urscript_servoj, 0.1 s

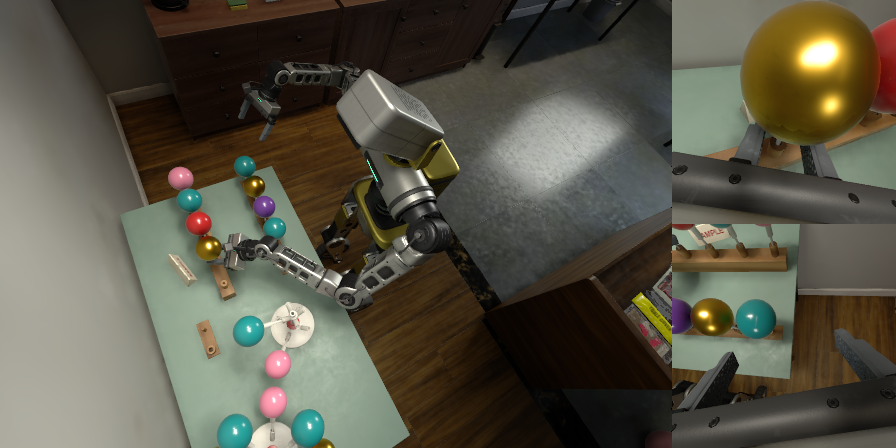R joints -37 57 47 126 78 -76 -11, 350 -406 259, 51 20 -84, 38 -93 1, 110. L joints 34 8 -54 77 -2 -43 42, 590 -26 122, 79 -32 -53, -37 -93 1, 36. Torso joints 481. Base. Camera 508 417 1207, -29 -36 -89, -92 35 16
servoj([-0.6448, 0.9967, 0.8245, 2.2023, 1.3550, -1.3331, -0.1972]) # right
rq_move(0) # right
servoj([0.6004, 0.1478, -0.9440, 1.3476, -0.0315, -0.7428, 0.7295]) # left
rq_move(172) # left
set_torso([0.481])
set_base([0.000, 0.000, 0.0000])

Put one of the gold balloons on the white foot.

servoj([0.6003, 0.1468, -0.9440, 1.3468, -0.0321, -0.7431, 0.7297]) # left
rq_move(255) # left
set_base([0.000, 0.000, -0.0001])
